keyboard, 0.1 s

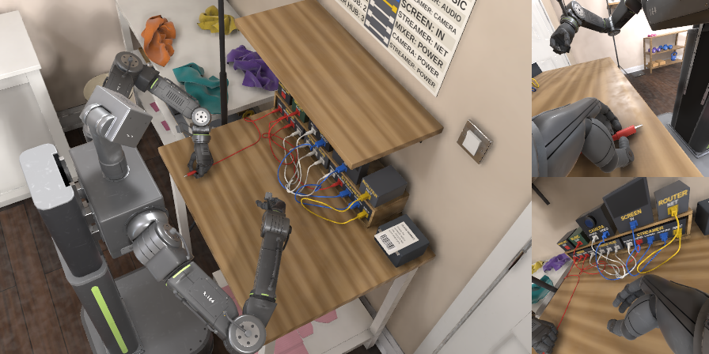R 44 1267 907, -61 47 64, 79 41 45, 18, tips 12 24 105, 20 55 105, 5 54 106, -8 34 56, -18 33 50. L -196 1398 1111, -41 87 -28, -55 0 83, 5, tips 15 -26 90, 15 -52 91, 5 -36 62, -8 -34 55, -18 -33 50. Base. Camera 1395, 3 78 62, 100 -4 0

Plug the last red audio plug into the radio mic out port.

R> x1 L> x3 index 0 2 0
